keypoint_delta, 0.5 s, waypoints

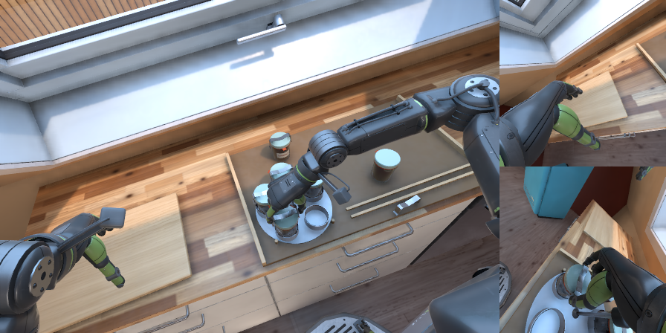R -2 612 322, -4 100 -1, -96 -4 -29, 47, tips 15 5 124, 15 90 126, 7 45 63, -10 42 56, -22 42 51. L -320 414 169, 0 100 0, 53 0 -85, 96, tips 15 12 123, 21 -106 124, 4 -106 125, -13 -107 122, -28 -104 102. Base. Camera 720, -12 77 63, 99 16 0

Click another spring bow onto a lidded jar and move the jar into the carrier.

R500504500506500502496500499t500495500i500504500m500499500r499500500l501499501 L500500501t500500500 B500500500
